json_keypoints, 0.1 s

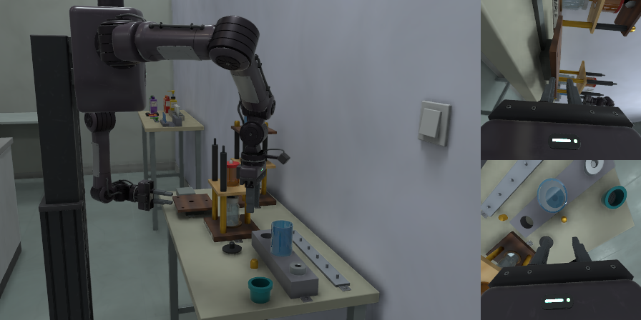R 409 -213 182, 0 0 -100, -52 -85 0, 45. L 230 300 51, 87 -48 -5, 4 -3 100, 22. Base. Camera 56 -1367 602, 26 94 -23, 97 -26 1
{"right": {"points": [408.8, -212.5, 302.3, 425.9, -185.2, 182.2, 391.8, -240.6, 182.4]}, "left": {"points": [124.9, 357.8, 57.2, 230.6, 299.1, 72.5, 229.0, 300.4, 30.2]}, "base": [0.0, 0.0, 0.000]}

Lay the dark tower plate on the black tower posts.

{"right": {"points": [406.1, -224.1, 291.7, 422.9, -196.7, 171.6, 389.9, -252.8, 171.8]}, "left": {"points": [120.0, 360.2, 43.7, 224.7, 301.1, 63.6, 224.4, 301.4, 21.2]}, "base": [-0.2, 0.0, 0.000]}
